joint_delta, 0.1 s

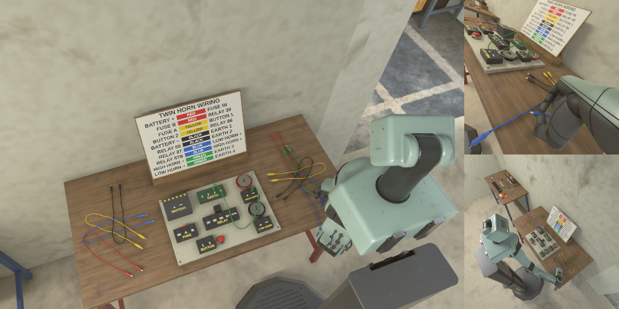R joints 59 8 74 41 -93 -87, 381 -238 39, -5 22 -98, 86 50 7, 0, tips 22 41 129, 25 65 131, 9 53 77, -14 51 68. Torso joints 838. Base. Camera -202 447 1574, 52 -21 -83, -33 -94 3

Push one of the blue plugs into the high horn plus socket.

R485557431507480532500t500504498i500495497m500500500r500500500 B500500500
